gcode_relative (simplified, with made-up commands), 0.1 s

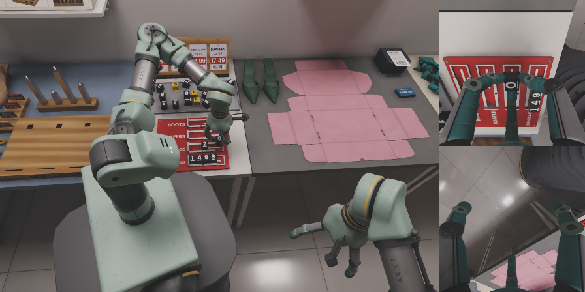R 412 -185 255, 0 0 -100, 0 100 0, 142, tips 0 -82 147, 71 41 147, -71 41 147. L 345 304 72, 2 -1 -100, 20 -98 1, 26, tips 0 22 147, 18 -11 146, -16 -10 146. Base. Camera 76 -242 915, 25 50 -83, 92 -39 4

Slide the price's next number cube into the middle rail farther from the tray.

T2 G91 G1 X0.2 Y0.1 Z-5.9 A0.0 B0.0 C0.0 S10.4
